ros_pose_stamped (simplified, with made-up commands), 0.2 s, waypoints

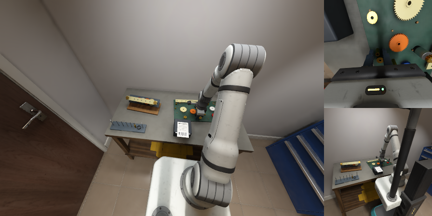R 524 -48 33, -1 0 -100, 100 0 -1, 25. Base. Head 8 51. Camera 0 160 746, 63 8 -77, 13 -99 0
pose: {position: {x: 0.5238, y: -0.0481, z: 0.0334}, orientation: {x: -0.706, y: -0.708, z: 0.002, w: 0.003}}
gripper: {position: 0.0251}
base: {forward: 0.0000, left: 0.0000, turn_left: 0.000}
head: {pan: 0.133, tilt: 0.885}

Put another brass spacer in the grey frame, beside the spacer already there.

pose: {position: {x: 0.5225, y: -0.0472, z: 0.0308}, orientation: {x: -0.703, y: -0.711, z: 0.003, w: 0.002}}
head: {pan: 0.131, tilt: 0.885}
